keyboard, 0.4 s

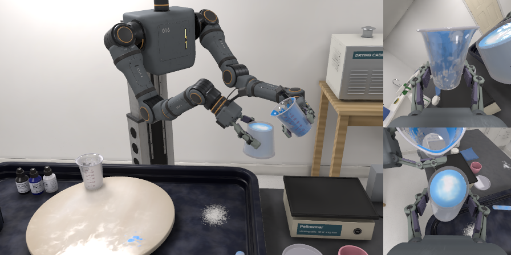R 192 521 1017, 75 56 -34, -40 -1 -92, 77. L 303 473 995, -20 0 -98, -75 64 15, 64. Camera 748, -1 43 90, 100 3 0

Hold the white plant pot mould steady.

R> x5 L> d4 f17 w21 i2 q3 j15 x5
